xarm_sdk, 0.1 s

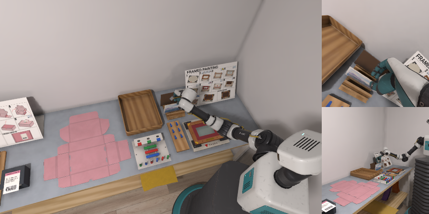R 509 -499 151, 0 0 -100, 60 -80 0, 15, tips 15 32 124, 23 62 125, 6 62 125, -10 40 66, -21 39 60. Base. Camera 385 362 1292, 15 -55 -82, -94 -34 6
arm.set_servo_cartesian([508.6, -499.5, 151.3, -179.9, -0.1, 37.1])
arm.set_gripper_position(132)
arm.move_thumb(15.2, 31.9, 124.4)
arm.move_index(23.4, 61.8, 125.2)
arm.move_middle(6.2, 61.8, 125.3)
arm.move_ring(-9.7, 40.1, 66.1)
arm.move_little(-21.5, 39.2, 59.6)
base.move(0.0, 0.0, 0.0)

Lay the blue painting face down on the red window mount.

arm.set_servo_cartesian([508.4, -499.6, 142.9, -179.9, 0.1, 36.8])
arm.set_gripper_position(134)
arm.move_thumb(15.3, 31.6, 124.4)
arm.move_middle(6.2, 62.0, 125.6)
arm.move_ring(-9.7, 40.3, 66.2)
arm.move_little(-21.4, 39.2, 59.8)
base.move(-0.1, 0.0, 0.0)
